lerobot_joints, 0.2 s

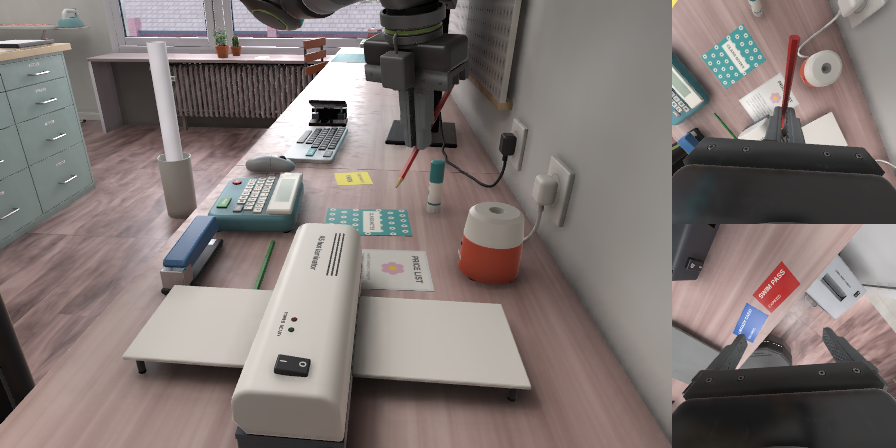R joints 44 9 54 10 -97 5, 641 -234 850, 0 0 -100, 0 -100 0, 110. L joints 5 59 100 48 -103 107, 405 549 935, -4 21 -98, 98 17 0, 6. Torso joints 779. Camera 784 108 1094, -70 57 -44, 63 78 0
{"right_j1.pos": 43.9, "right_j2.pos": 8.5, "right_j3.pos": 54.0, "right_j4.pos": 10.1, "right_j5.pos": -96.7, "right_j6.pos": 5.3, "right_grip.pos": 100, "left_j1.pos": 4.7, "left_j2.pos": 59.3, "left_j3.pos": 100.0, "left_j4.pos": 48.2, "left_j5.pos": -103.4, "left_j6.pos": 107.4, "left_grip.pos": 6, "t1.pos": 778.8}

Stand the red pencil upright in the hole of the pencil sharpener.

{"right_j1.pos": 43.9, "right_j2.pos": 8.5, "right_j3.pos": 54.0, "right_j4.pos": 10.1, "right_j5.pos": -96.8, "right_j6.pos": 5.3, "right_grip.pos": 100, "left_j1.pos": 7.8, "left_j2.pos": 58.0, "left_j3.pos": 92.8, "left_j4.pos": 41.0, "left_j5.pos": -99.8, "left_j6.pos": 93.0, "left_grip.pos": 0, "t1.pos": 778.9}
